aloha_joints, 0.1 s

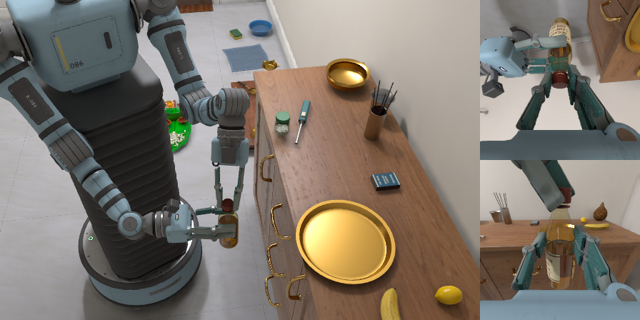R joints 39 -14 29 95 -52 64, 557 120 118, 47 88 0, 88 -47 0, 47. L joints 42 -1 93 20 -105 -25, 551 128 186, 46 -34 -82, 59 81 -1, 26. Torso joints 360. Camera 1111 -182 1022, -58 35 -74, 52 85 0
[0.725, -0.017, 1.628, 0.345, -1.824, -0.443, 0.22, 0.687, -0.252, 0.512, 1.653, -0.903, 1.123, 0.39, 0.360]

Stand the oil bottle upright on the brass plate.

[0.724, -0.016, 1.630, 0.345, -1.825, -0.442, 0.17, 0.685, -0.252, 0.518, 1.649, -0.902, 1.130, 0.63, 0.360]
